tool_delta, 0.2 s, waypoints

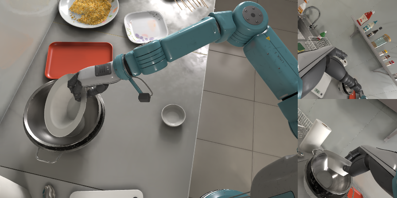R -131 662 352, -41 91 -8, -91 -41 -9, 0, tips 14 43 121, 25 56 124, 4 60 125. L 135 360 -91, -48 -1 88, 85 -25 46, 96, tips 15 12 123, 21 -106 124, 4 -106 125. Camera 886, 6 88 46, 100 -7 0

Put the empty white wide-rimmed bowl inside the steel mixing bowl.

R497484530504503508500t506517492i496484492m500487492 L500500500
